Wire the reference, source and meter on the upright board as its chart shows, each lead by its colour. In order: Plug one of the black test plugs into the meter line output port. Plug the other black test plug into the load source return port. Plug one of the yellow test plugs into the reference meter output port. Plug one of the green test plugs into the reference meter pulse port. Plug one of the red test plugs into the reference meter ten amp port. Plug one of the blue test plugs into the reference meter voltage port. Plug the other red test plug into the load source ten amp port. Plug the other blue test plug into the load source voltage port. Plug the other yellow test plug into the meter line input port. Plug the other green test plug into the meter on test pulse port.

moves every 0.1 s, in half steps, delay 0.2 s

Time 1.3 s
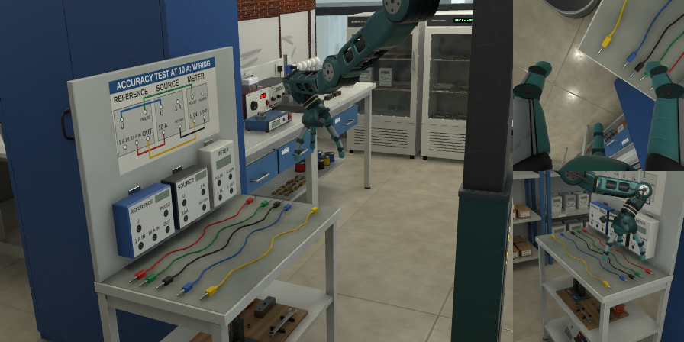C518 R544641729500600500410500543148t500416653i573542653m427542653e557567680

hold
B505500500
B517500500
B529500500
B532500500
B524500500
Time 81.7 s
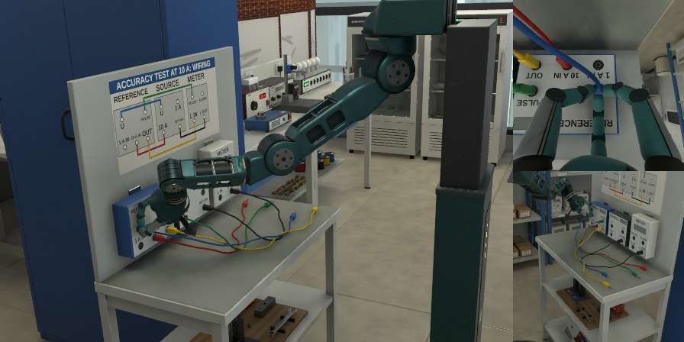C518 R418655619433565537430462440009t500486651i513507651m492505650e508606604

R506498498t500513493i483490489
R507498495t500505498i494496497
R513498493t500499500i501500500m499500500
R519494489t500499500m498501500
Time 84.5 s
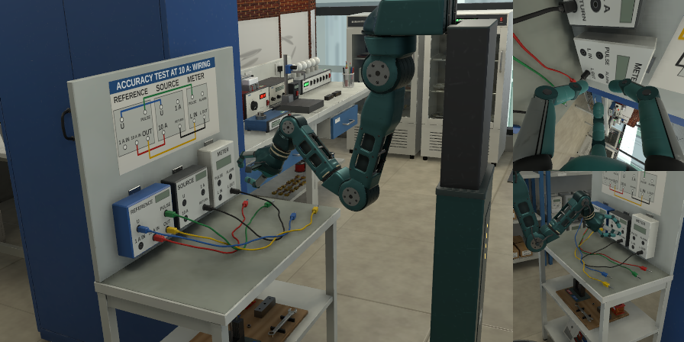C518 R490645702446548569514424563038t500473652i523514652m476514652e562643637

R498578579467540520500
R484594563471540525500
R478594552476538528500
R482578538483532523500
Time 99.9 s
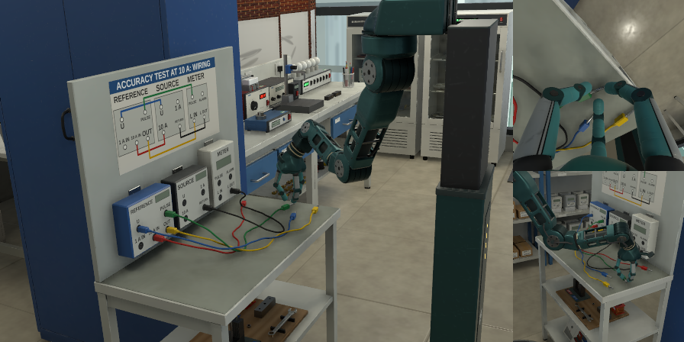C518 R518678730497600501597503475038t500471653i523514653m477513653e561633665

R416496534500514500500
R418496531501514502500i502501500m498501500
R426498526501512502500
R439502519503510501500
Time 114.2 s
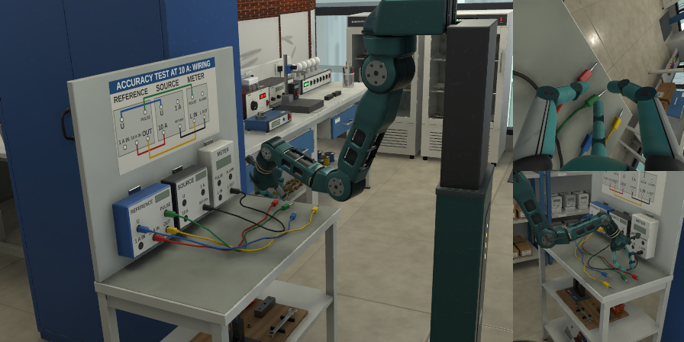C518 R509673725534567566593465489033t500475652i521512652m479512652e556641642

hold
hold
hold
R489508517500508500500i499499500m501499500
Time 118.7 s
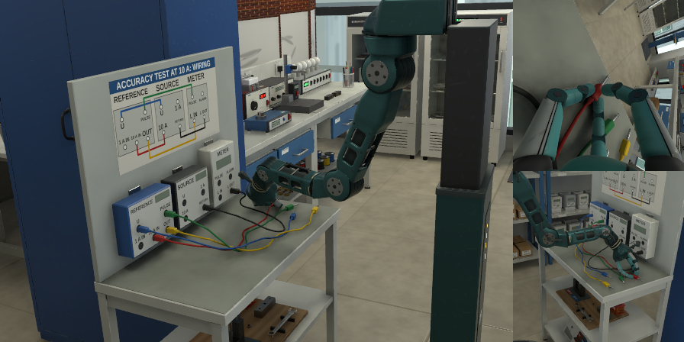C518 R506683731532560573591460493010t500485651i508505648m487508652e553639644

Rt500512494i504502504m516491490
Ri508504506
Ri509505507
Ri507504504
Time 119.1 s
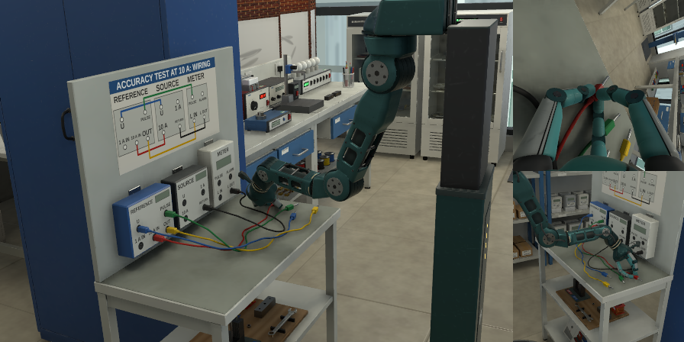C518 R505683731532560573591460493008t500485651i507504648m487508651e553639644

Ri500500499
Ri496498497
hold
hold
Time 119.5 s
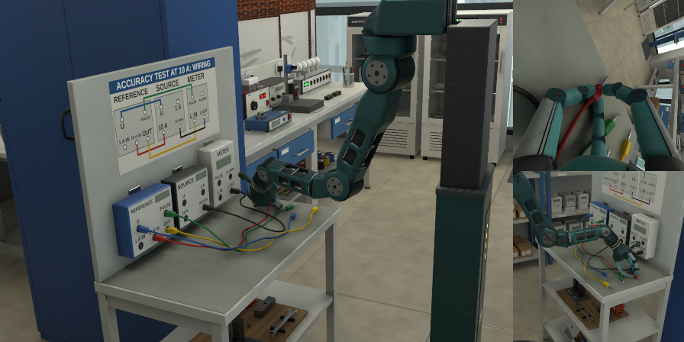C518 R505683731532560573591460493011t500485651i511506651m487508651e553639644

hold
hold
R506480498
R511456494
R512444492
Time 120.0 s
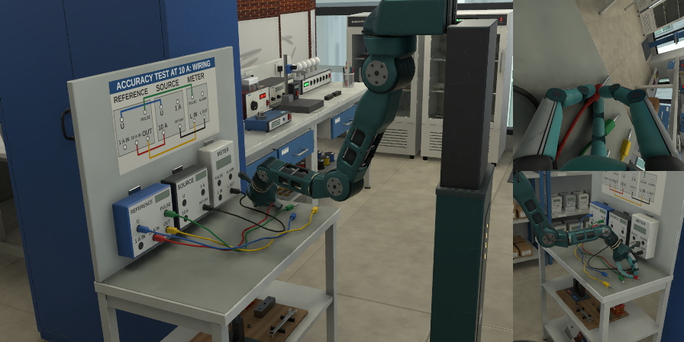C518 R506681731531560573591460493010t500485651i509505649m487508651e554639644

R508440487499496498500
R500426475497484497500
R492412460494470494500
R482412443493462492500
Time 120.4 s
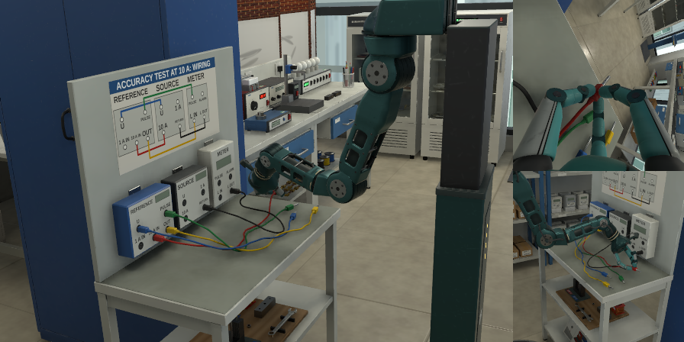C518 R507667727528561574591460499010t500485651i509505649m487508651e556640642

R470420428494458494500
R454446412494454494500
R443476404494454496500
R437494399494456496500
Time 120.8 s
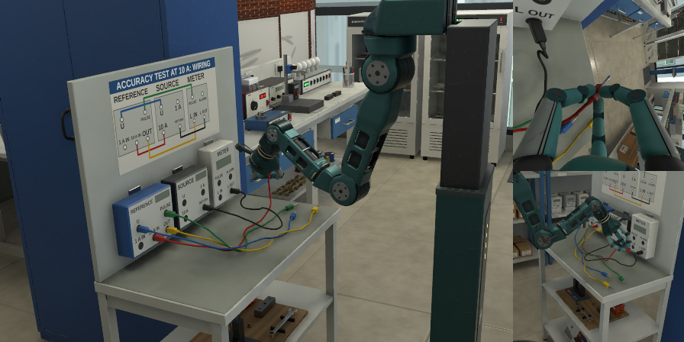C518 R500651712506564577585456530010t500485651i509505649m487508651e556641639

R434498398495456498500
R434500398496456499500
R434502398498456501500
R434502398499454503500
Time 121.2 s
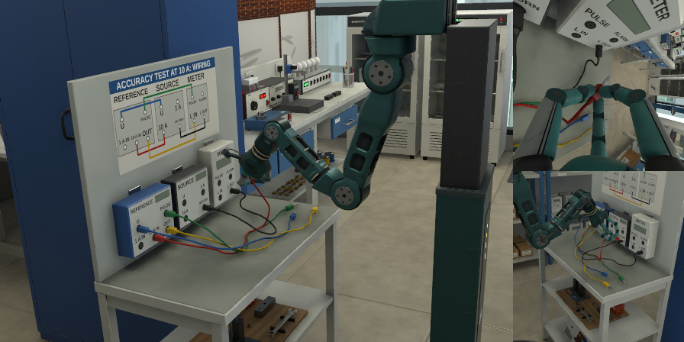C518 R485650690481566573569456557010t500485651i509505649m487508651e556642634

R436504402498452505500
R435516406498450505500
R436536415498450507500
R441562436499452509500
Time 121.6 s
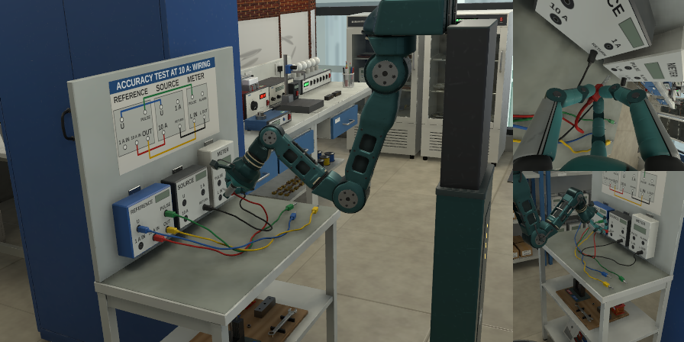C518 R470651668455565561545458578010t500485651i509505649m487508651e556643630

R450578460499454509500
R458564489499464509500
R463540509498476507500
R477520512499488503500
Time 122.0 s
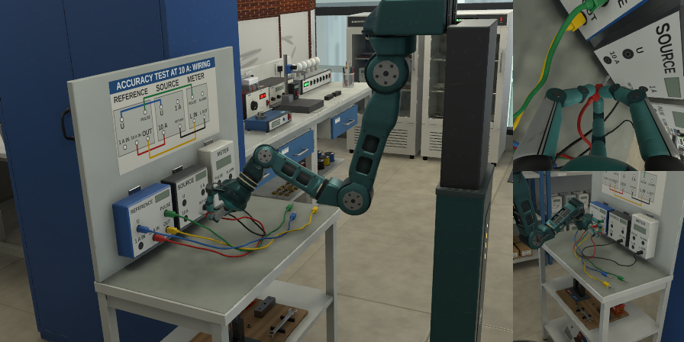C518 R458665658434562543520460589010t500485651i508505649m487508651e559643629

R493506505
hold
hold
hold
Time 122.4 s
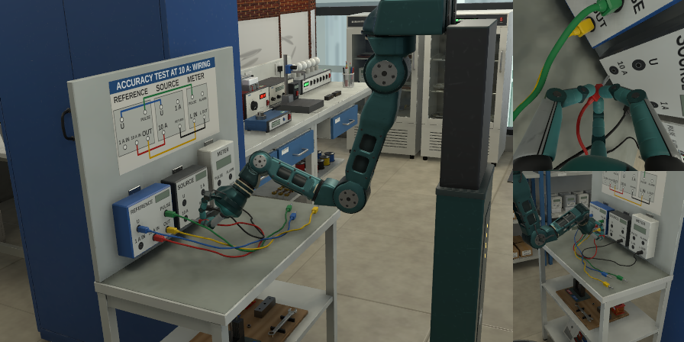C518 R455668659431561539516460590010t500485651i508505649m487508651e557643631

hold
hold
hold
hold
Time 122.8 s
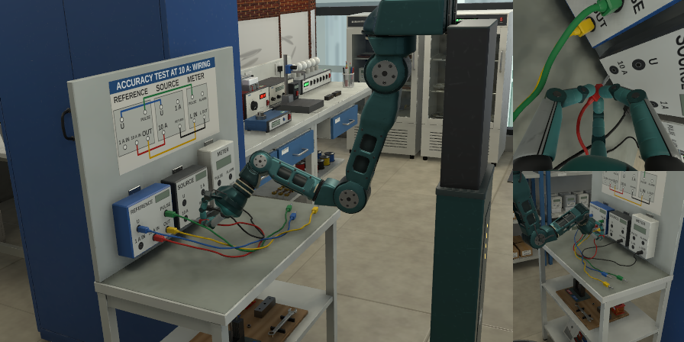C518 R455668659431561539516460590010t500485651i508505649m487508651e557643631

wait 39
R487498507500502500500
R475498513500504500500
R471498514
R475498513
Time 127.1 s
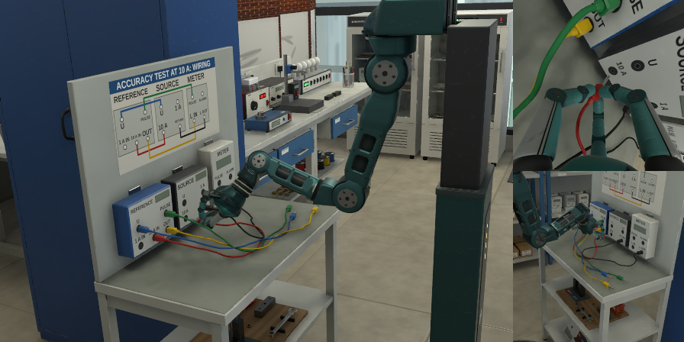C518 R452667660432561540517460590010t500485651i508505649m487508651e554642631

R477498512
R479500512
R479498512
R473498514501502502500
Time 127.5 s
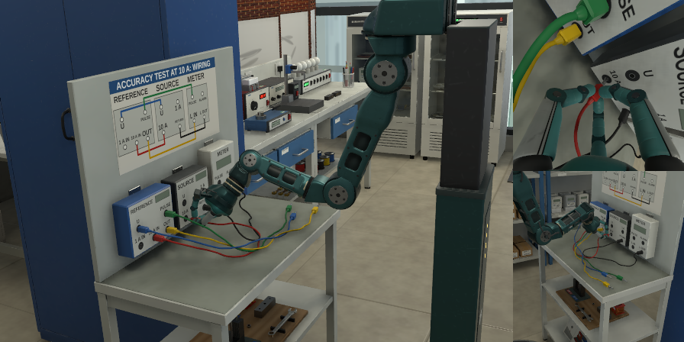C518 R447668663432562540517461590010t500485651i508505649m487508651e550640633

R471500514
R472498516
R482498510
hold
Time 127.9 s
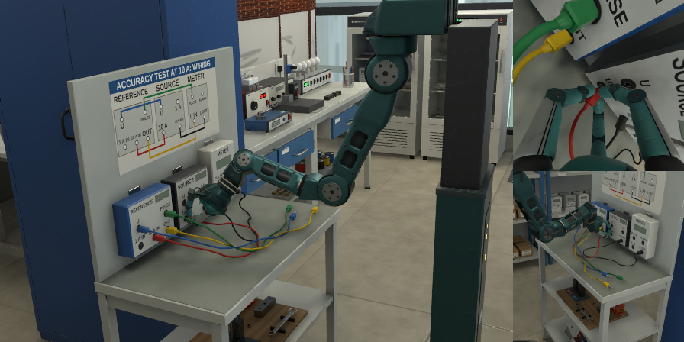C518 R443667665432562541518461590010t500485651i508505649m487508651e545638635

R504500499
R514500493
hold
R509500495
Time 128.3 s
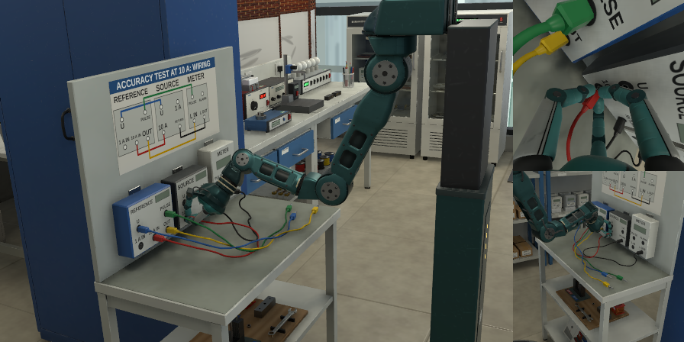C518 R443667665432561541519460590009t500485651i508505649m487507651e546639635

hold
hold
hold
R503500497t500509496m511494494
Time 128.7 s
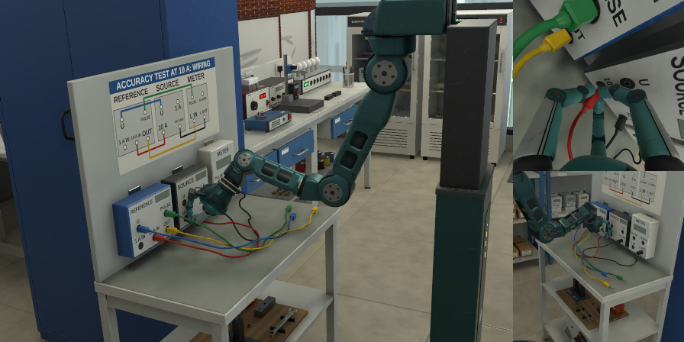C518 R444667665432561541519460590009t500485651i508505649m487507651e547639634

R505500496t500503499m503498498
R509500495t500499500m499500500
R509500495501498502500t500499500i502501500m499501500
R511500494503498503500t500499499
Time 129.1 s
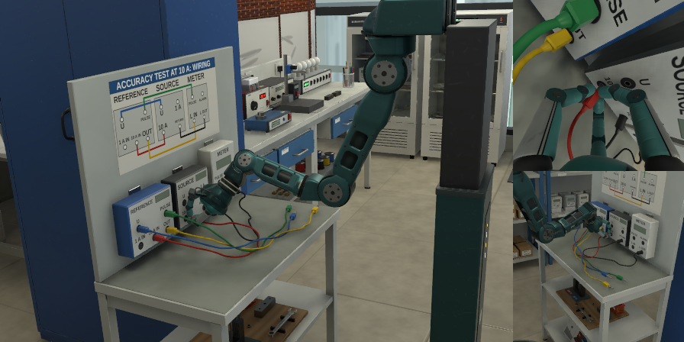C518 R445667664432561541519460590011t500484652i508505649m486508651e548639634

R513500493505496507500
R513500493505496509500
R511500496505496509500
hold
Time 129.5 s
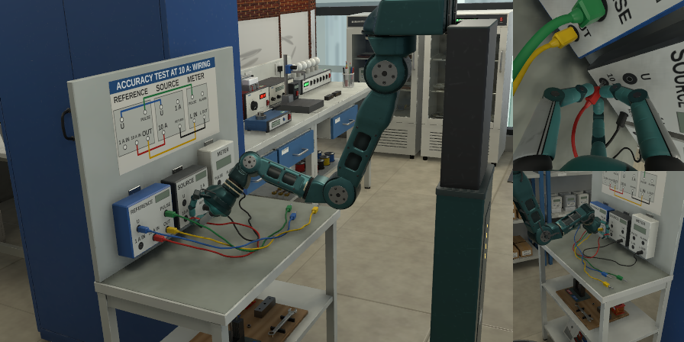C518 R447667663428557541518459589014t500483651i510506649m485509652e552641633

R502500499m501500499
hold
hold
R498500501t500502501i502501503m498501501
hold
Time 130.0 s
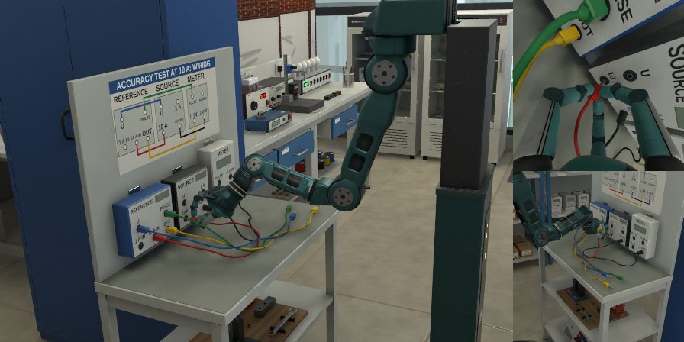C518 R448667663427555541518458589014t500483651i510506649m485509651e554642632

R500500500t500497501i501501503
Rt500499500i502501501
Rt500510495i489493493m513493493
Rt500521490i478487484m524486485
Rt500498501i500500501m498501501
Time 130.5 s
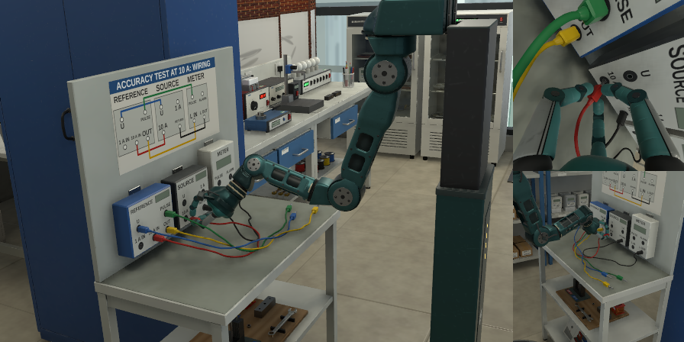C518 R448667663427555541518458589014t500484652i511506651m484509651e554642632

Rt500504498i499499500m507496497
Rt500515491i487493491m520488487
R500500500t500526484i474485477m531482475
Rt500522487i482489486m527484480
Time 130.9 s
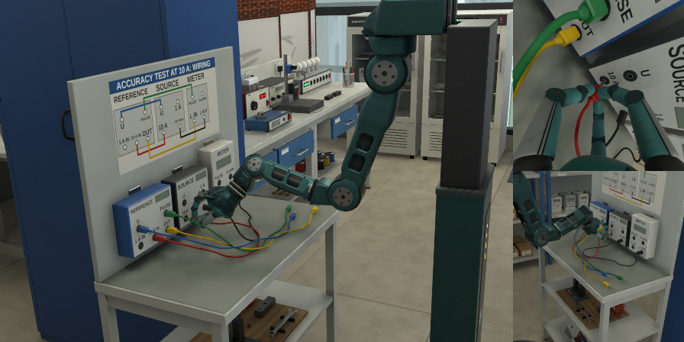C518 R448667663427555541518458589008t500485651i506503649m486508651e554642632

Ri504502504
Ri508504506
Ri509505506
Ri509505505
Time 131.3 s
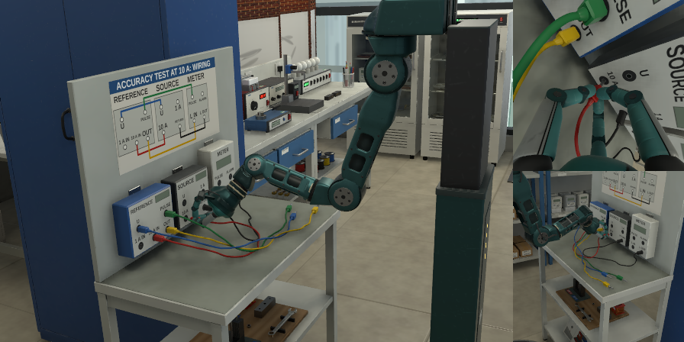C518 R448667663427554541518458589008t500486651i507504650m487508651e554642632

Ri501501500
Ri496498498
hold
hold
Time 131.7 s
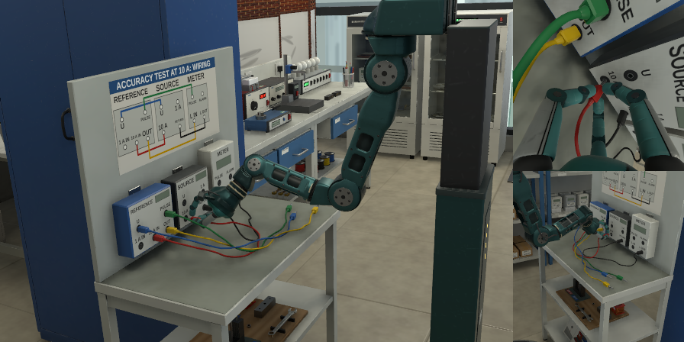C518 R448667663427555541518458589012t500486650i512507653m487508650e554642632

hold
hold
R492500503
R489500506
R486500507
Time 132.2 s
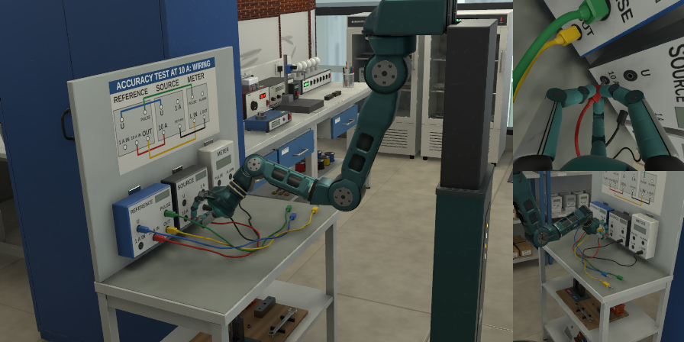C518 R448667663427555541518458589009t500487650i509505652m487508650e553641632

R482500510
R482500510
R482498510
R481498511
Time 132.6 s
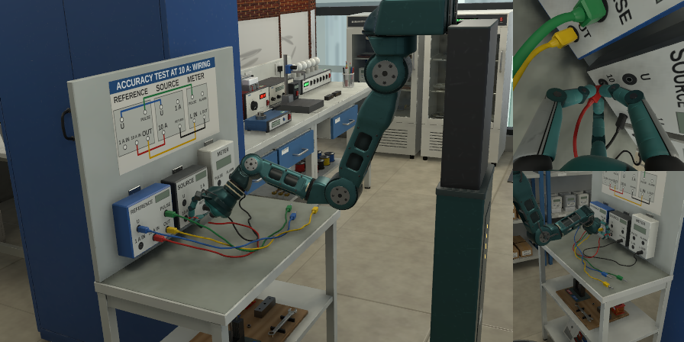C518 R446667664427555540518458589009t500487650i509505652m487508650e551641633

R477500514
R472500516
R476500515
R482498510
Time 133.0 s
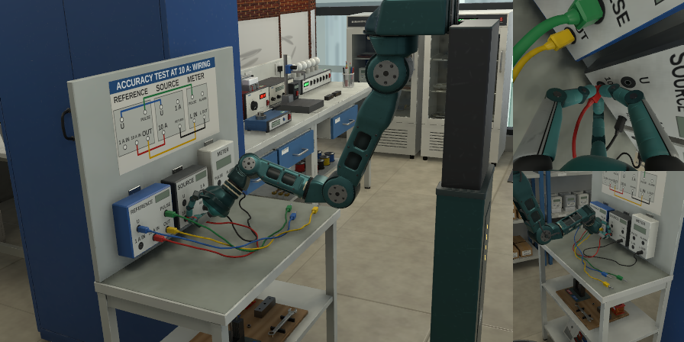C518 R443668665427555540518458589009t500487650i509505652m487508650e549640634

hold
hold
R486498509
R495498504
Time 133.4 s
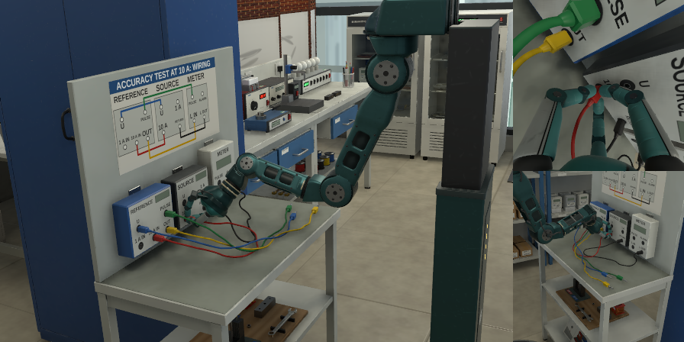C518 R443668665427556540517458589009t500487650i509505652m487508650e548639634

R504498501
R504498499
hold
hold
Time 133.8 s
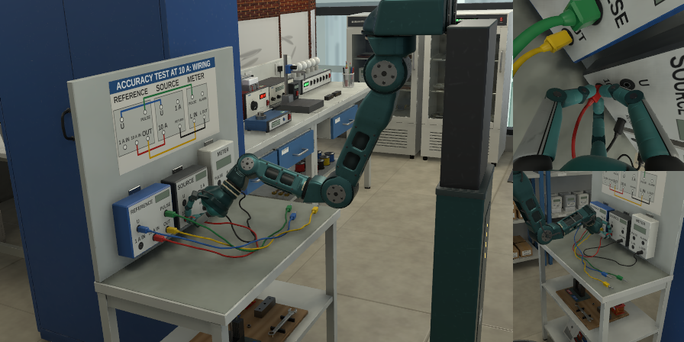C518 R443667665427555541518458589009t500487650i509505652m487508650e550640634

hold
R504500499t500516491i499499498m521488486
R508498497t500505497i500500499m508496496
R511498496t500499500i501500500m499500500
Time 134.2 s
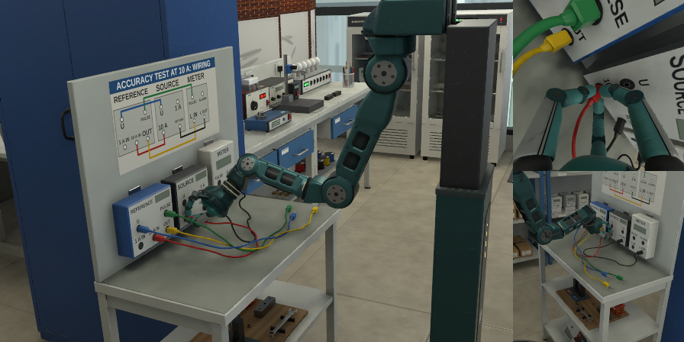C518 R443667665427554541518458589009t500486650i509505652m487508650e550640634

R518494491t500499500i502501501
R534484484t500499499i503502501m499501499
R547468483499506498500t500499499i503502500m499501499
R558448501499522492500t500495501i507504501m496502501
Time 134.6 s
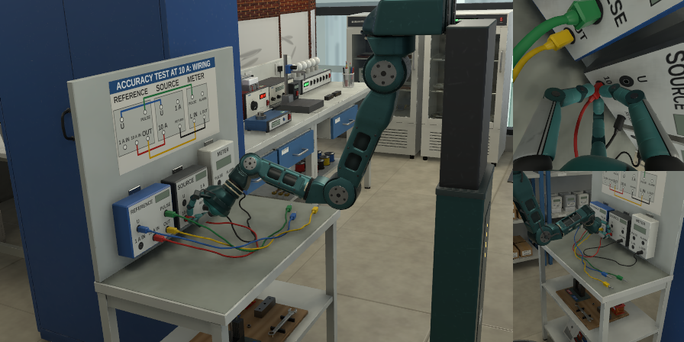C518 R447666663427554541518458589012t500484651i510506651m485508651e553641632

R564434518499536485500i509505501
R578436528499546485500t500495502m497502502
R592448533499554485500m498501501
R604474531500556487500
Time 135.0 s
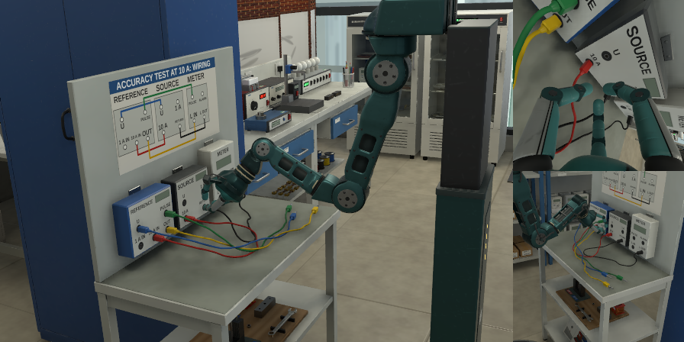C518 R462653666443560556535456583024t500480652i518510652m482510652e556643630

R612498528501554491500
R615510525502552495500t500499500
R617516524505552496500
R615520525506552498500m499500500
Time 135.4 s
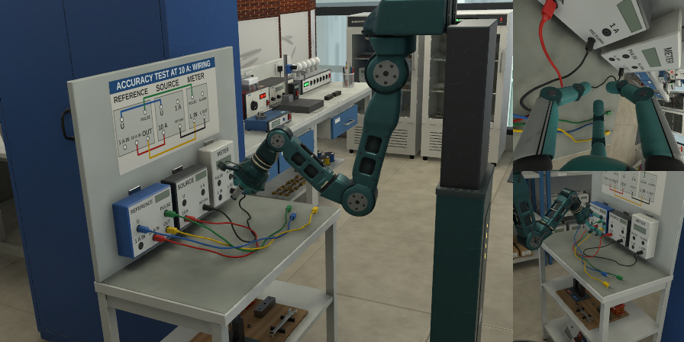C518 R487651672472563573562454564028t500478652i519511653m481511652e565645627

R612522528506550500500
R604534537508550504500
R591552546509552507500
R566568555510548509500
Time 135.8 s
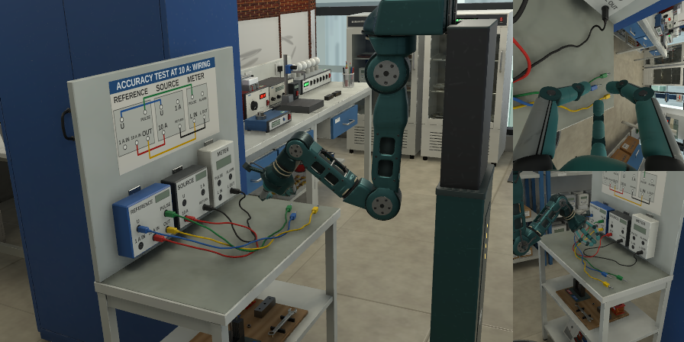C518 R512656679502560580581452534029t500477652i519511653m480511652e581646622

R546576558510540509500
R527566548509530507500
R516548534506522506500
R509524518
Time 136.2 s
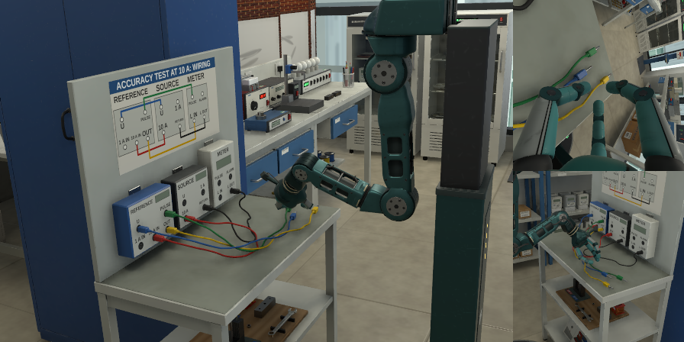C518 R525671691523555580590457504029t500477652i519511653m480511652e586645619

R502508506
R500502500500500500500
hold
hold
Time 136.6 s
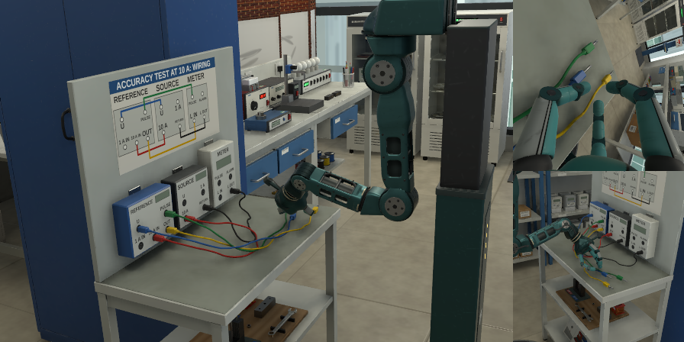C518 R526674693526555580591458499029t500477652i519511653m480511652e586645619

R482510515
R468520528
R471524525
R482524515
R496520506
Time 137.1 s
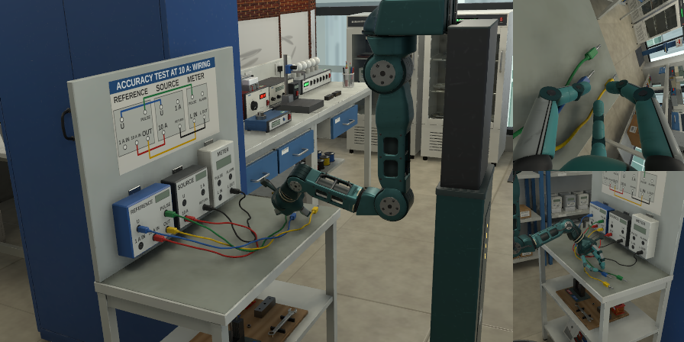C518 R522677697526555580591458499029t500477652i519511653m480511652e580646622

R508518497501502502500
R515512495500506500500
R517506494500508500500
R509504497500508500500
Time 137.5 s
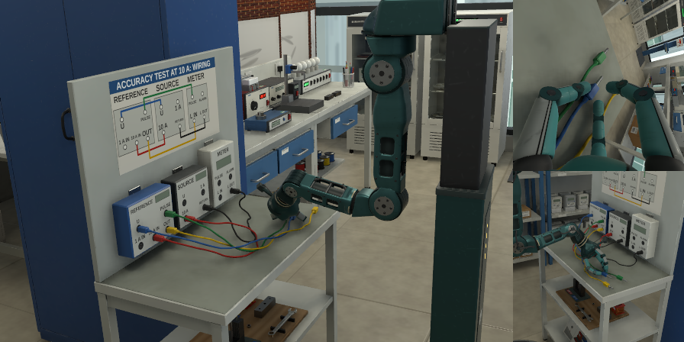C518 R521681698527555579591458498029t500477652i519511653m480511652e580646622

R504504499500506500500
R500502500
hold
hold
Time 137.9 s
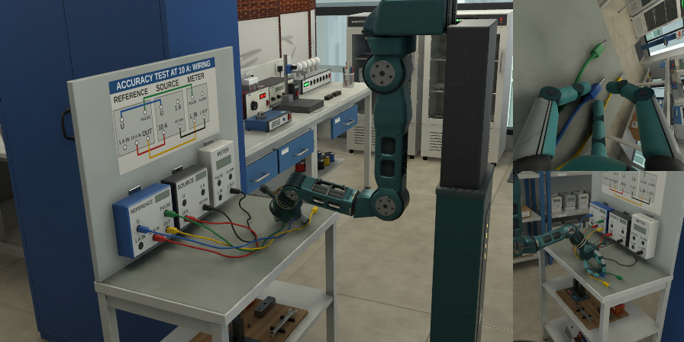C518 R523682697531554578591458493029t500477652i519511653m480511652e580646622

R500504500t500505500i495497500m504498500
R498506501t500511500i490494500m509495500
R498506501t500505498i492496496m507496497
R498506501t500516492i479488487m520488488
Rt500523485i472484477m529483477
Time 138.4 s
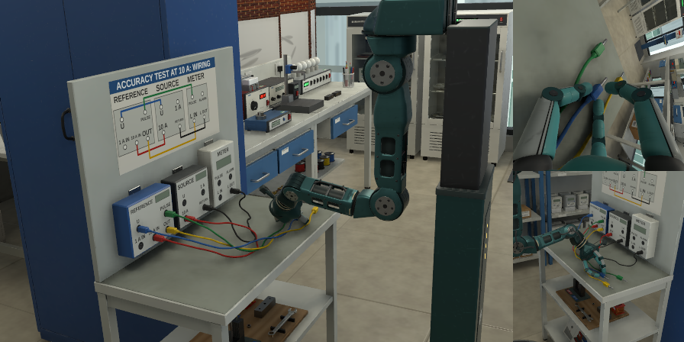C518 R523683697531554578590458493016t500484652i514508653m485509652e580646622

Rt500526484i473484477m532482475
Ri478487482
Ri479488483
Ri499499501
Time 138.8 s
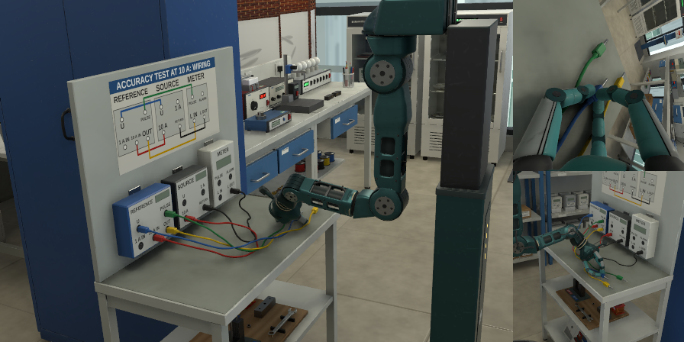C518 R523683697531554578590458493005t500486651i504502646m487507650e580646622

Ri508505506
Ri510506507
R501502502i511506507
Ri504502503
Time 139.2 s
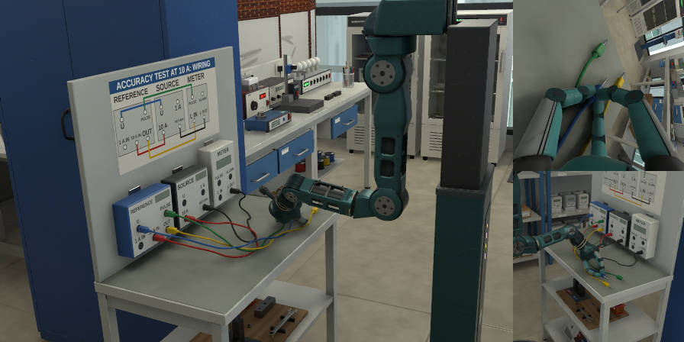C518 R523683697531554578590458493007t500486651i507504649m488507651e580646622

Ri498499499
hold
hold
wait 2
R500480500
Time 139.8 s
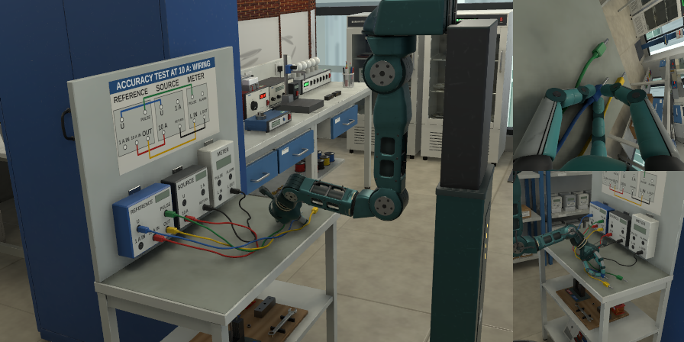C518 R523683697531555578590458493010t500486651i511506651m488507651e580646622

R500460500
R494450496500498500500
R486450490499494498500
R462458475494480494500
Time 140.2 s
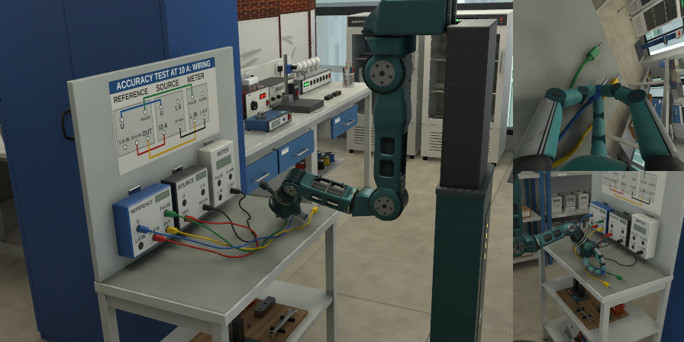C518 R522676697531555578591458494010t500486650i511506651m487507651e580646622

R439464460488466491500
R424466446488456489500
R416468443488450489500
R414468441489446493500
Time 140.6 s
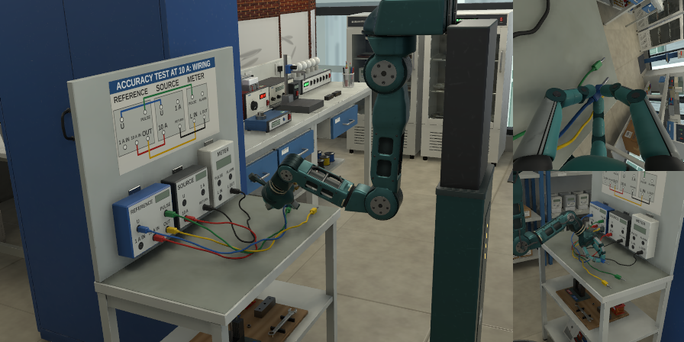C518 R510668689516559580587453518010t500486650i511506651m487507651e575646624

R414468441490442497500
R415470441491442499500
R414470441494440502500
R415470445496440506500
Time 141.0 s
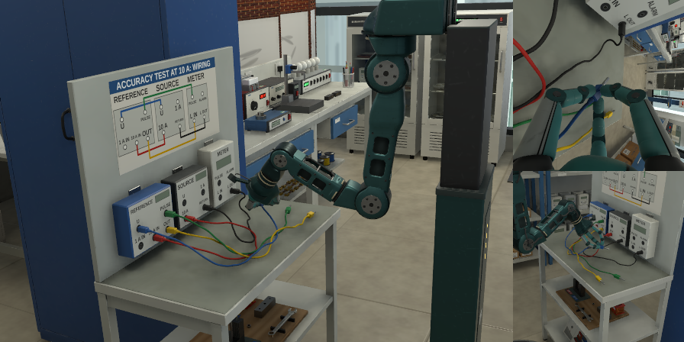C518 R490661676484564575569453555010t500486650i511506651m487507651e568645626

R420470448496442508500
R427476456500444511500
R434484464500448513500
R436494476500454513500
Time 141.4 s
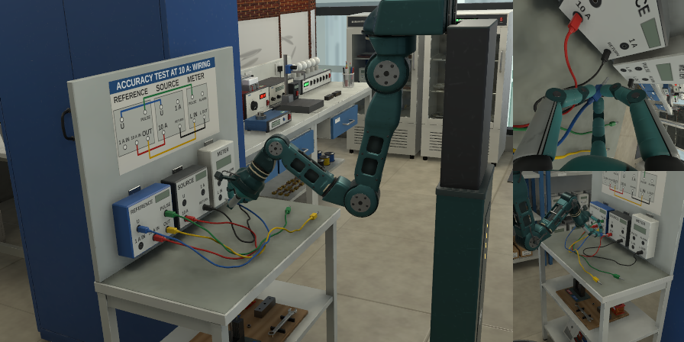C518 R471655664450563560541456580010t500486650i511506651m487507651e562644627

R436504482500462513500
R446508491501470510500
R463508498501478508500
R481504500499488504500
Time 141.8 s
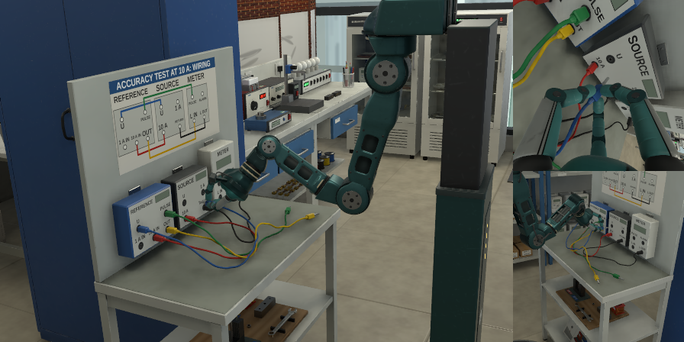C518 R457655659429557542519458589010t500486650i511506651m487507651e557643630

R496502499
hold
hold
hold
